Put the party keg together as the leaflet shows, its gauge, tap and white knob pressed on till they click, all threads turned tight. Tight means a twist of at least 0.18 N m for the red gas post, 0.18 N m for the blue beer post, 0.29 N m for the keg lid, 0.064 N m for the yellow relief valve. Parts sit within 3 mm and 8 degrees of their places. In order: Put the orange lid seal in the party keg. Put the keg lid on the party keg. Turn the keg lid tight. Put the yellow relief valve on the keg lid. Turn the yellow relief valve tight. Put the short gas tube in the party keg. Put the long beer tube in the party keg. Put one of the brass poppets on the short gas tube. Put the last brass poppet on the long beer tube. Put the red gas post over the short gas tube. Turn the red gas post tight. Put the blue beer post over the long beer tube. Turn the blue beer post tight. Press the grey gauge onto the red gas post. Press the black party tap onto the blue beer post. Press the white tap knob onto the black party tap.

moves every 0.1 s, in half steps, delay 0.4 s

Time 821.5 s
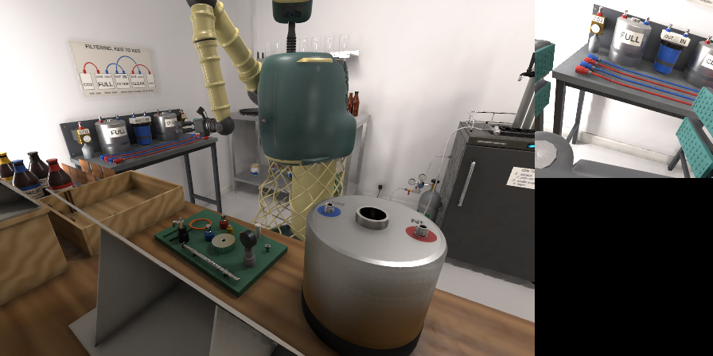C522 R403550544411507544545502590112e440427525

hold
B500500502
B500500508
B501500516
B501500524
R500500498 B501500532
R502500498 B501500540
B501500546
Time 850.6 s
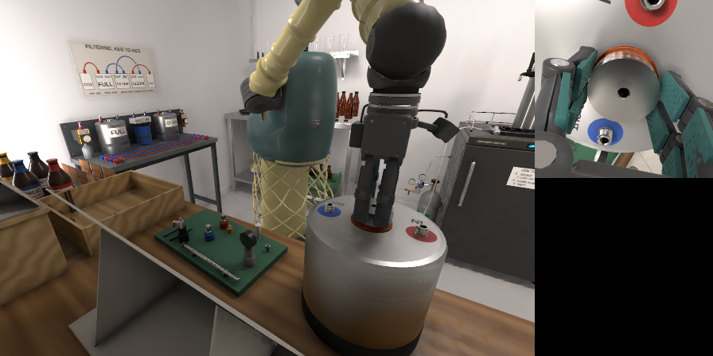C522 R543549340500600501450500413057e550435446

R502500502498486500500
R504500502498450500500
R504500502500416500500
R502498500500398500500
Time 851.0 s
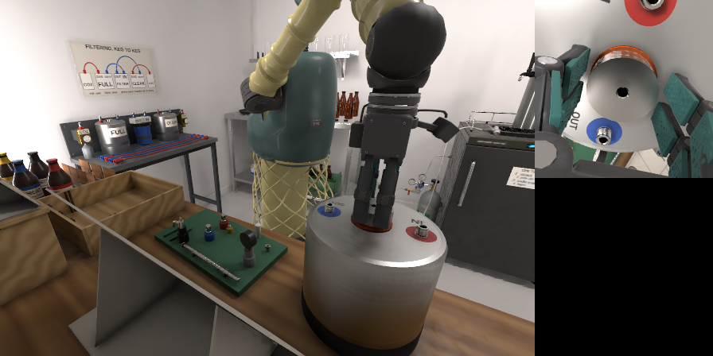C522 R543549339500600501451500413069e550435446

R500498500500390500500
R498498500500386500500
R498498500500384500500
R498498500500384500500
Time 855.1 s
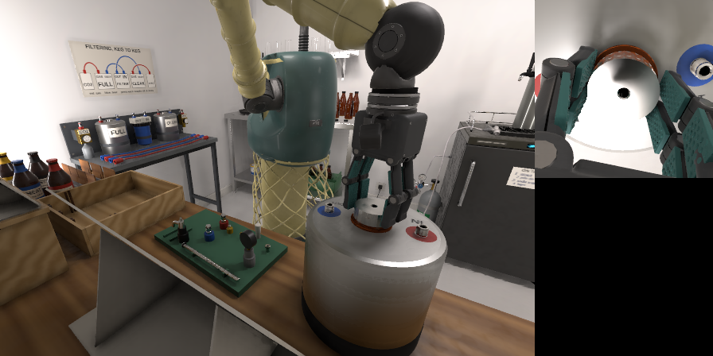C522 R544549340500600501455500589058e477438424

R500502500500616502500
R502502500500616502500
R502502500500616500500
R502502500500616500500
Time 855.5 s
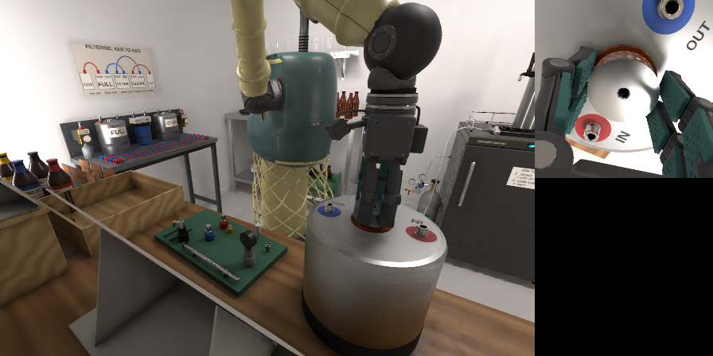C522 R544549340501600500540500592058e490432429

R502502500502614500500
R502502500500614500500
R502502500500616500500
R502502500500616500500e573508519
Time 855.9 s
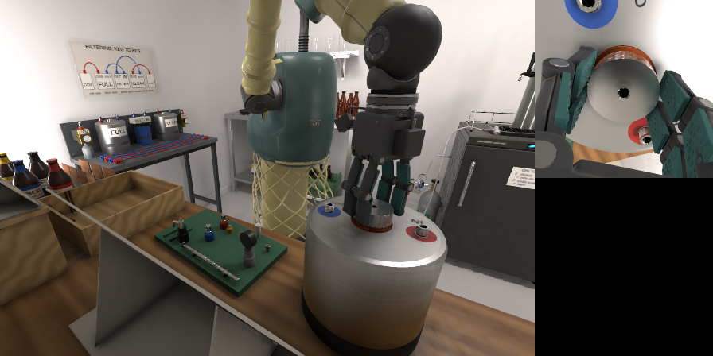C522 R544549340500600500596500528058e507427435

R502502500500616500500
R502502500500616500500
R502502500500616500500
R504502502500614500500
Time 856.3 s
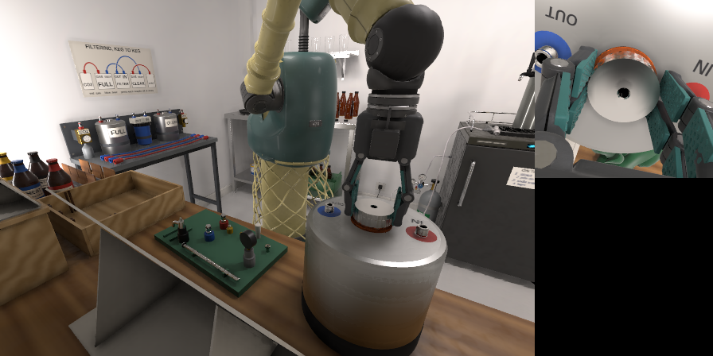C522 R544549340500600500576500435058e527428440

R502502502500616500500
R504502502500586500500
R504502502500540500500
R504502502
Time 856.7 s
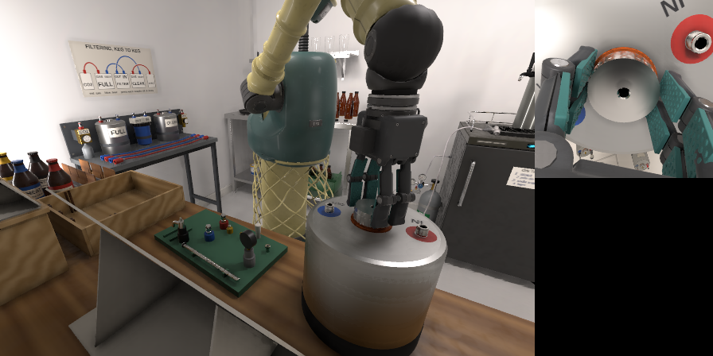C522 R544549340500600500511500401058e539430443

hold
R502500500500500500500
hold
hold
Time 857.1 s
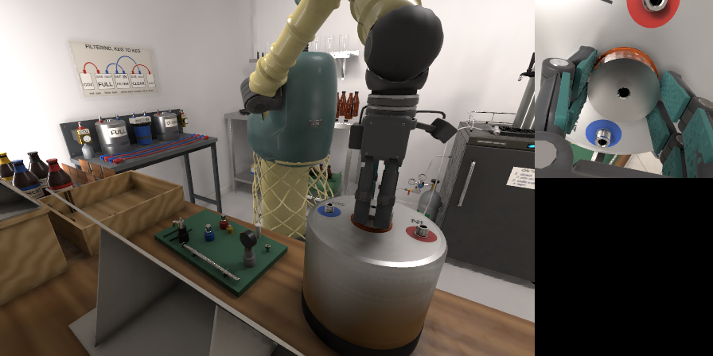C522 R543549340500600500452500412058e550435446

hold
hold
R502500500500498500510
hold
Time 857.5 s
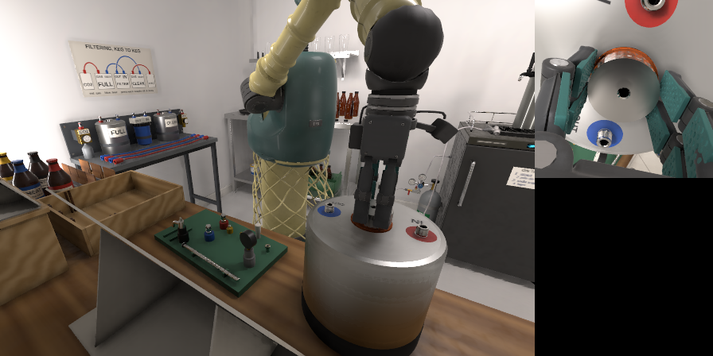C522 R543549340500600500451500413058e550435446

hold
R500500502
R500500502500478500500
R502500502500434502500
R502498502500400502500
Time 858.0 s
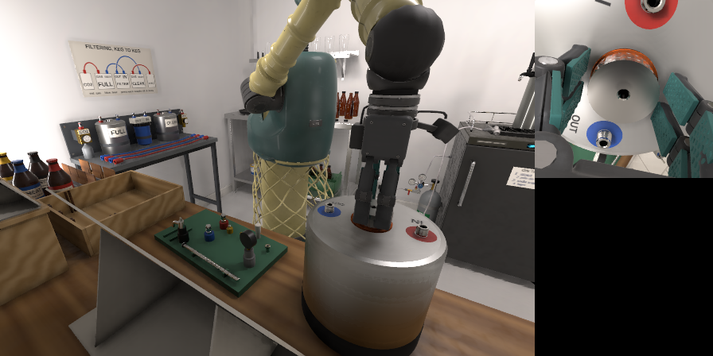C522 R544549339500600500451500413068e550435446

R500498500500388500500
R498498500500384500500
R500498500500384500500
R500498500500386500500
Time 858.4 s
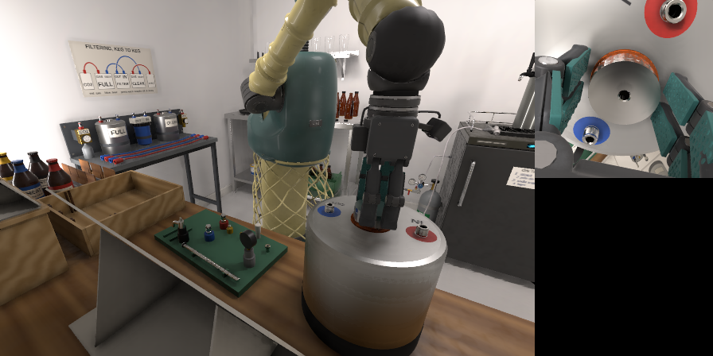C522 R544550340499600500482500402068e547433445

R500498500500384500500
R500500500500384500500
R500500500500384500500
R500500500500384502500
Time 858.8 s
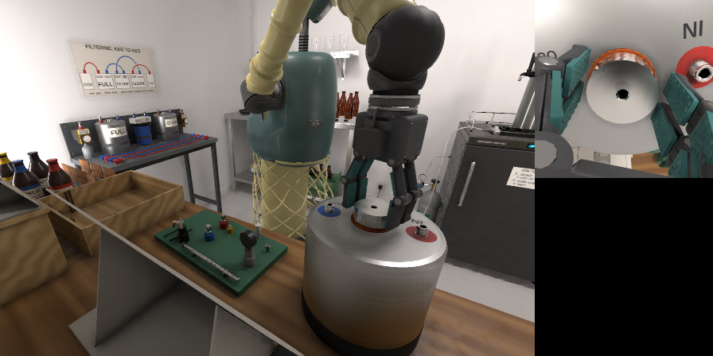C522 R544549340500600500571500430068e527427440

R500498500500386502500
R500500500500386500500
R498500500500386500500
R498500502500384500500
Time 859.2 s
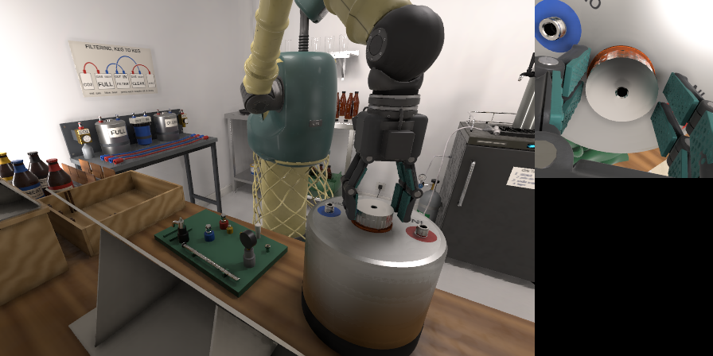C522 R544549340500600500600500500068e514427436

R500500502500384500500e421526474
R500500500500386500500
R500500498500386500500
R500500500500386500500
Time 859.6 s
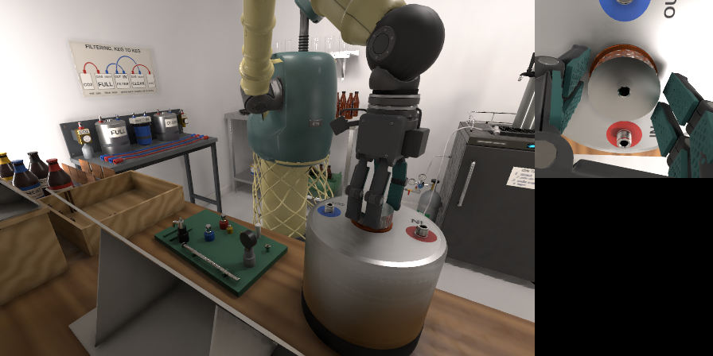C522 R544549340500600500556500583068e495430430

R500500502500386500500
R500500502500384502500
R500502500500384502500
R502500500500384500500e449542478
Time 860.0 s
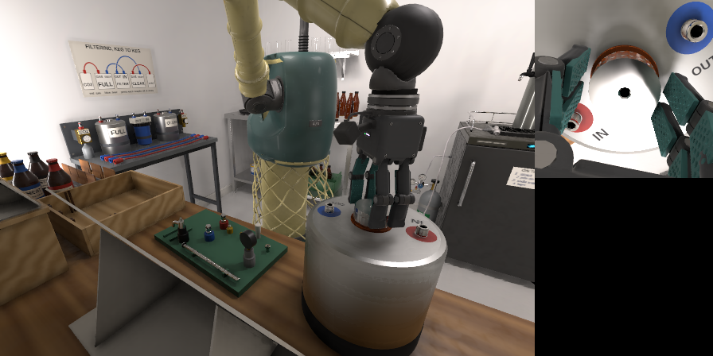C522 R544549339500600500483500599068e483435426

R502500502502386500500
R500500502500404500500
R500502500500446500500
R502498500500484500500
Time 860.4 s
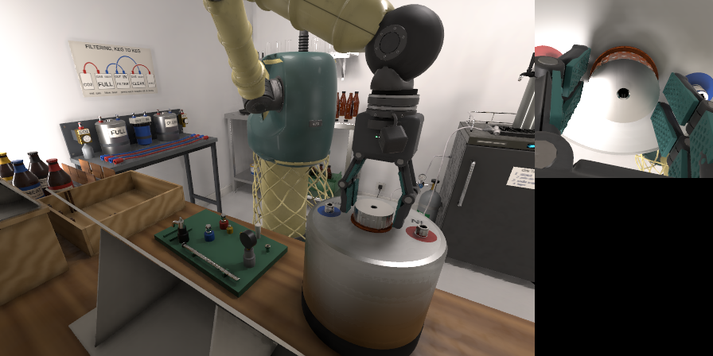C522 R544549340500600500408500540068e469445421

hold
hold
R500500502500500500480
hold
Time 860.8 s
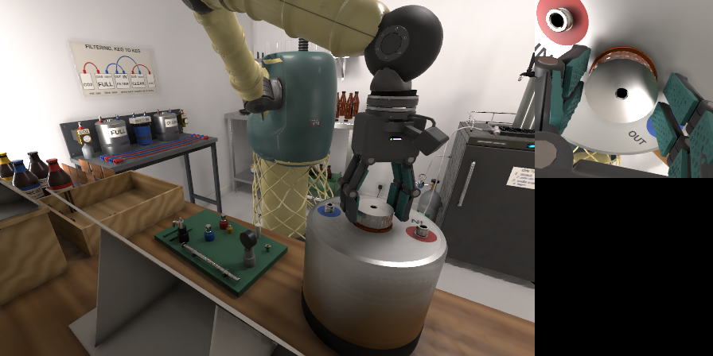C522 R544549340500600500400500496068e465449419

hold
hold
R500500500500514500500
R500500500500554500500
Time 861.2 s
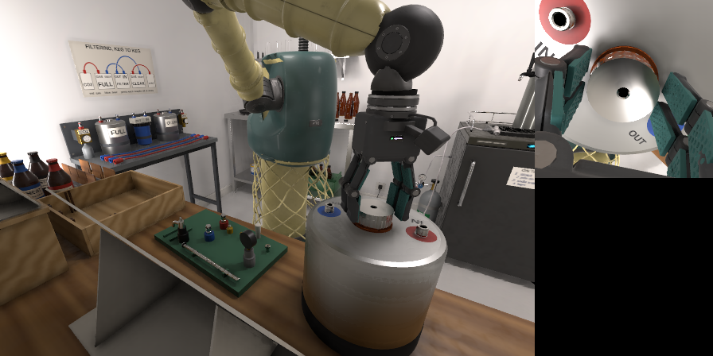C522 R544549340500600500400500496059e465449419

R500502500500592500500e528474511
R500502500500606500500
R500502500500606500500
R500502500500608500500
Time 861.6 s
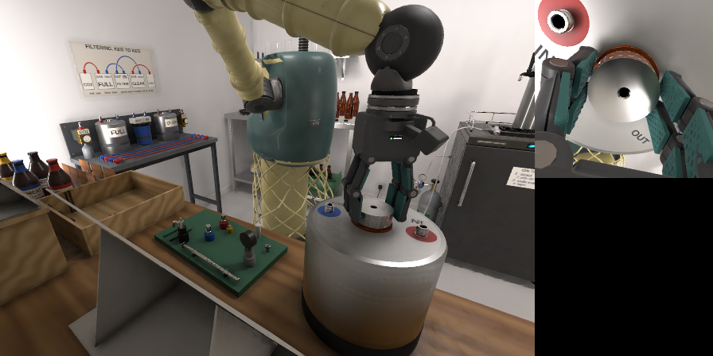C522 R544549340500600500400500505058e465449419

R500504500498608500500
R500504500498610500500e549468520
R500502500498608500500
R500502500498608500500
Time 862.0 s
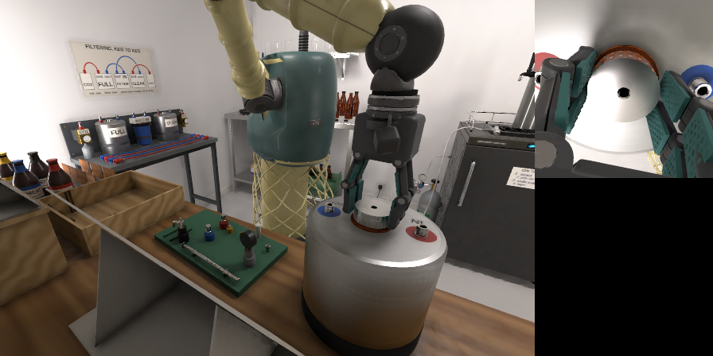C522 R544550340500600501433500574058e473442422

R500502500500608500500
R502502500500608502500
R502502500500608502500
R502502500500608500500
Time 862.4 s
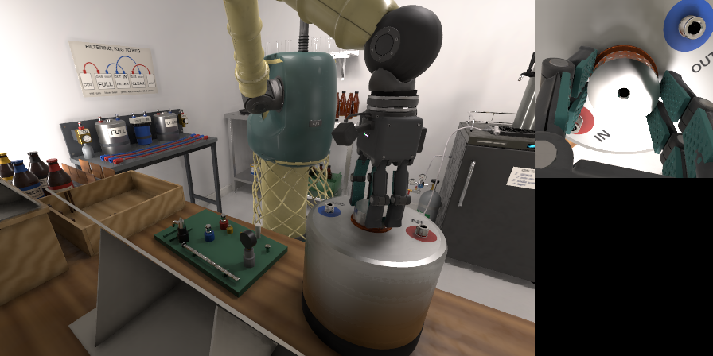C522 R544550340501600500518499598058e486434427

R502502500500606500500
R502502500500606502500
R502502500500606502500
R504502500500608500500
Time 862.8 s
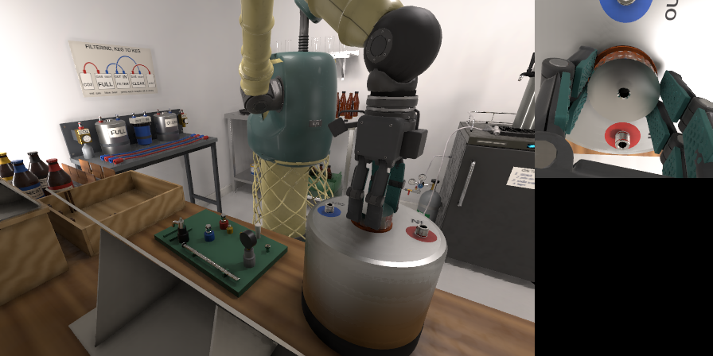C522 R544550340501600500578499562058e497429431

R504502500500608500500
R504502500500608500500e571506519
R504502500500606500500
R504502500502606500500
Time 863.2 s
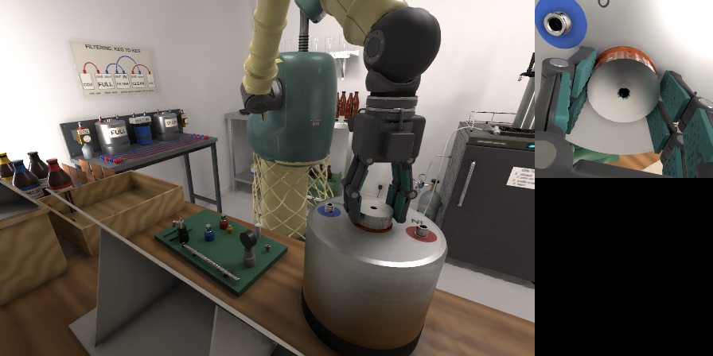C522 R544550340501600500599499487058e512427436

R504502500500598500500
R504502502500564500500
R504502502500534500500
R504502502500522500500
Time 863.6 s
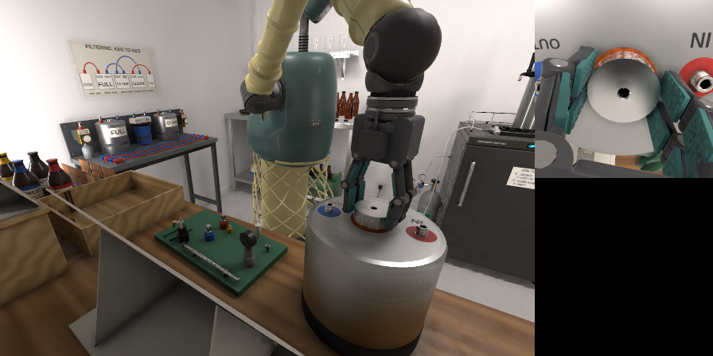C522 R544550340500600500558500419058e527428440

R504502502500520500500
R504502502500520500500
R504502502500520500500
R504502502500518500500
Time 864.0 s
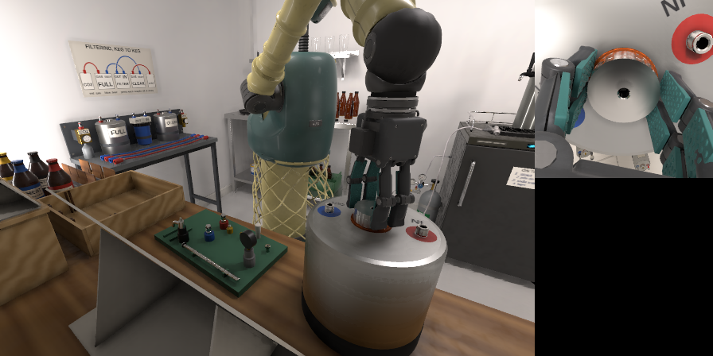C522 R544550340500600500519500402058e537430443

R504502502502518500500
R502500500500498500500
hold
hold
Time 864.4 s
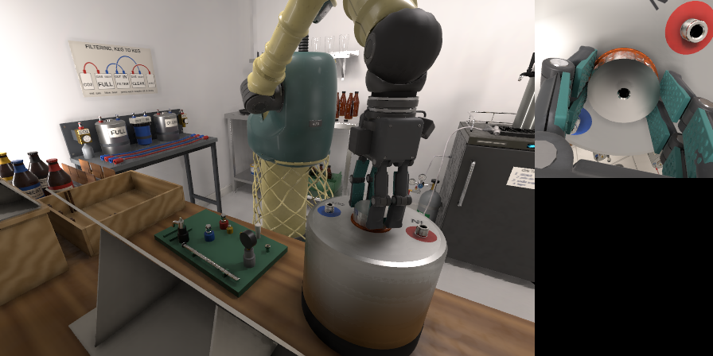C522 R544550340500600499503499400058e541431444

hold
hold
R500500500500496500510
hold
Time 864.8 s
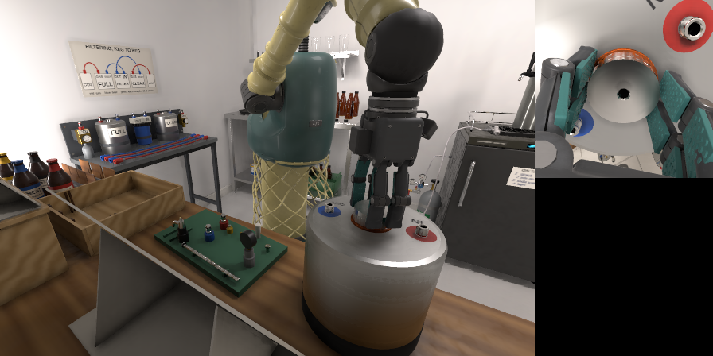C522 R544550340500600500501500400058e541431444

hold
hold
R500498502
R500480502
R496458506
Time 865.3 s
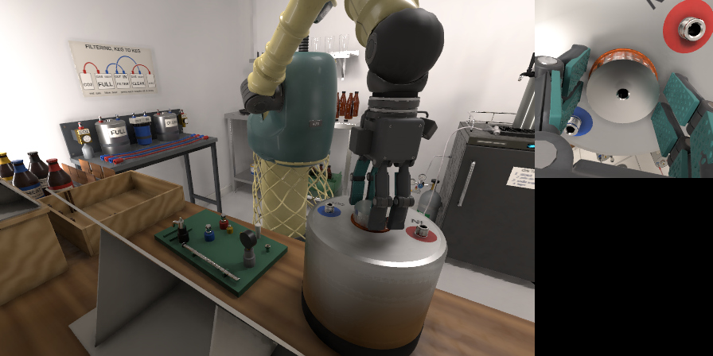C522 R544550339499600500502500400068e541431444

R473456523496506496500
R446470546492514492500
R429486557487520487500
R431496555481522485500
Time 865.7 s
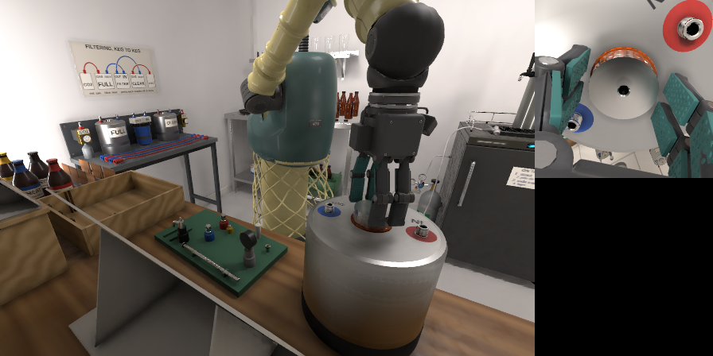C522 R544547340500600500503500400068e541431444

R436504551477522483500
R440508549477522483500
R436512549479522481500
R434516551479520481500
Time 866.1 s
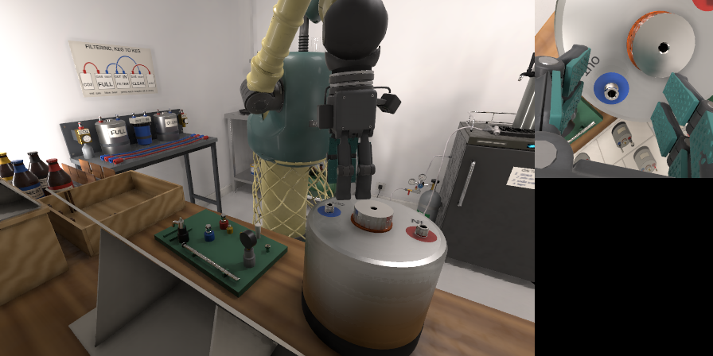C522 R530542351508599489489490401068e531416456

R430520553481520481500
R429522555485522479500e341478519
R429526559491524480500e335492517
R427530559497524480500e333506515
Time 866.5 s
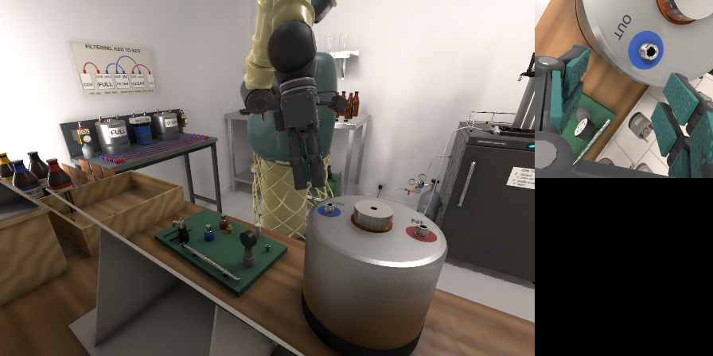C522 R519544360517595472474477406068e516407462

R427536561503524480500e349516513
R425542561511524482500e377522513
R429548559517524485500e414522508
R431554557519526487500e444518499
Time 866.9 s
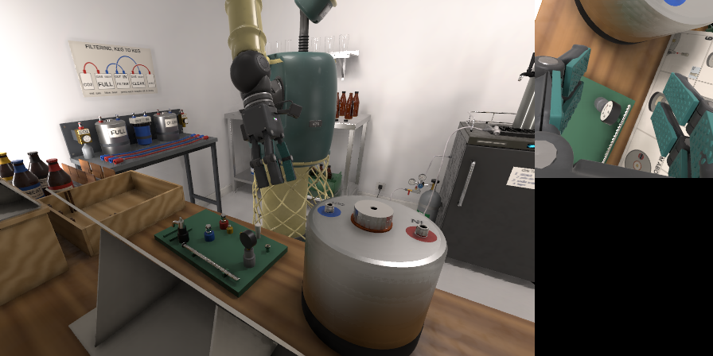C522 R504550373524588459454473415068e481402466

R438560553519528489500e454522488
R442570549518528491500e443534481
R452576538514524495500e421552476
R467574525508518496500e401568478
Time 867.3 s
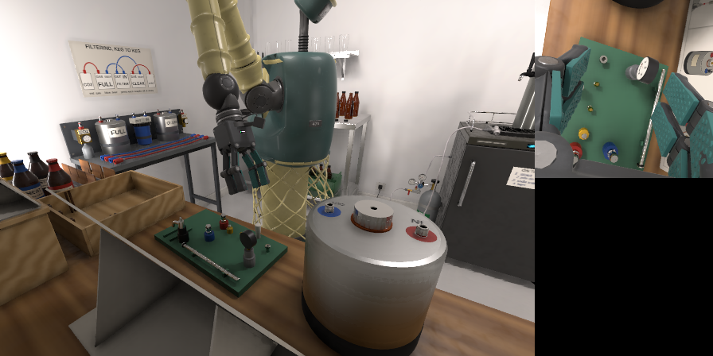C522 R488559386529588461437487424068e451406469

R481560513502510498500e411566482
R492546508e435554485
R500524502e466532490
R504508500e490512496
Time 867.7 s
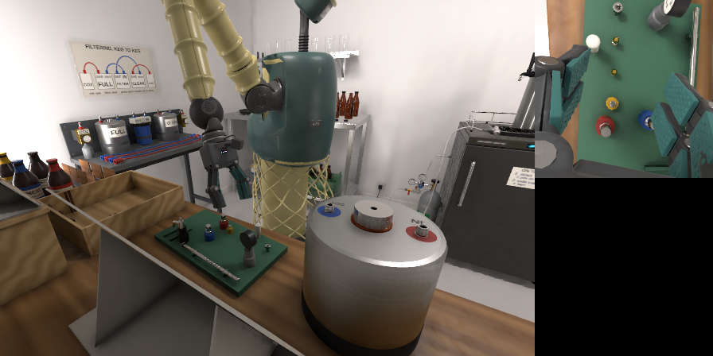C522 R476576395528590466422500437068e430419465

R502500500500502500500e500502498
Re502498500
hold
R502500500500500500464
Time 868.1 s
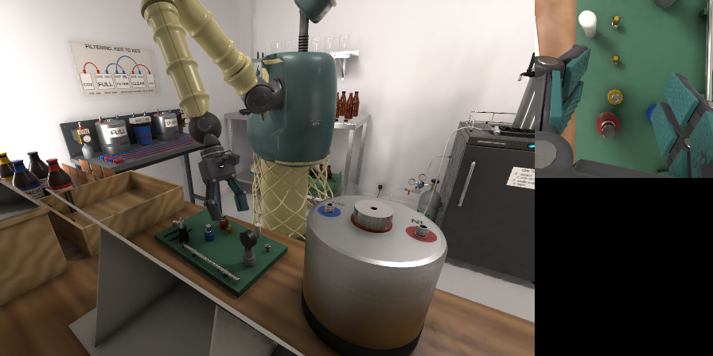C522 R475583396527590466421500438068e421427463

R502510500
R502524500
R500538500500498500500
R500546500
